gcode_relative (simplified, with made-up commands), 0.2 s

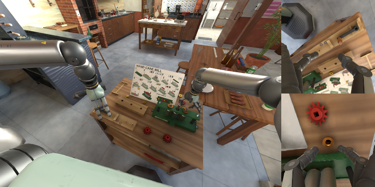R 654 -238 70, 1 1 -100, -25 -97 -1, 45, tips 0 -32 145, 23 102 129, 0 31 146, -23 102 129. L 415 315 235, 1 0 -100, 77 64 1, 46, tips 0 32 145, 23 -98 133, 0 -31 147, -23 -99 132. Base. Camera 134 18 678, 68 15 -72, 22 -98 0

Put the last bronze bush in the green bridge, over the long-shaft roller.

T1 G91 G1 X-0.5 Y0.7 Z-22.8 A-0.5 B-0.1 C0.0 S45.8
T2 G91 G1 X0.0 Y0.0 Z0.0 A0.0 B0.0 C0.0 S46.6
